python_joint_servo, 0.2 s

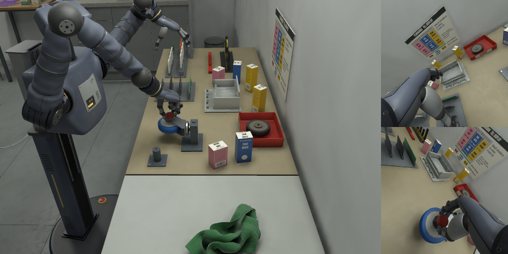R joints 156 -2 -146 122 104 -1 60, 427 31 119, 0 0 -100, 72 70 0, 25, tips 15 25 124, 25 65 126, 6 66 125, -10 43 56, -22 42 51. L joints 146 63 -98 125 98 -105 79, 386 272 304, 0 -1 -100, -93 -37 0, 96, tips 15 19 119, 21 -113 120, 4 -113 122, -13 -113 118, -28 -110 98. Torso joints 631. Base. Camera 776 -1053 801, -20 81 -55, 98 22 -3
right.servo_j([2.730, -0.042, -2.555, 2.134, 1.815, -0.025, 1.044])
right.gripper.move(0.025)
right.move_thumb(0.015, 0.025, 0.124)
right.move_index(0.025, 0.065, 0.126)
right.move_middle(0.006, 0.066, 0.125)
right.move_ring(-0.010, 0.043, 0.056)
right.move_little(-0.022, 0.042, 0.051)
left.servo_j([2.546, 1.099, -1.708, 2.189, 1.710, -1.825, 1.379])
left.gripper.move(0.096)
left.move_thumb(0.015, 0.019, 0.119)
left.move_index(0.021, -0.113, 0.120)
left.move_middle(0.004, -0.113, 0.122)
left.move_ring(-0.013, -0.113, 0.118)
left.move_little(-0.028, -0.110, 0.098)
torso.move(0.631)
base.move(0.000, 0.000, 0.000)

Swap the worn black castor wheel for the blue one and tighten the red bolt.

right.servo_j([2.742, -0.056, -2.523, 2.146, 1.488, -0.117, 1.499])
right.gripper.move(0.011)
right.move_thumb(0.018, 0.047, 0.118)
right.move_index(0.022, 0.051, 0.122)
right.move_middle(0.006, 0.057, 0.121)
right.move_little(-0.021, 0.042, 0.051)
left.servo_j([2.546, 1.097, -1.707, 2.191, 1.711, -1.824, 1.385])
left.move_thumb(0.015, 0.019, 0.120)
left.move_middle(0.004, -0.112, 0.121)
